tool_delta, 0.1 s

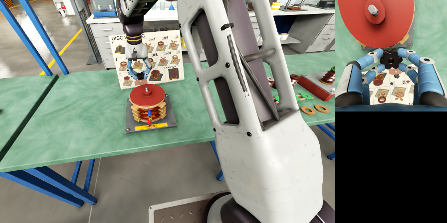R -131 354 588, 0 100 0, -99 0 -10, 27, tips 19 -23 146, 18 20 145, -18 22 146, -18 -20 145. Base. Camera 1374, 0 72 69, 100 0 0

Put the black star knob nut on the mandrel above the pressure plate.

R520494489500501450485t500511497i500487496m500485496r500513496 B500500500
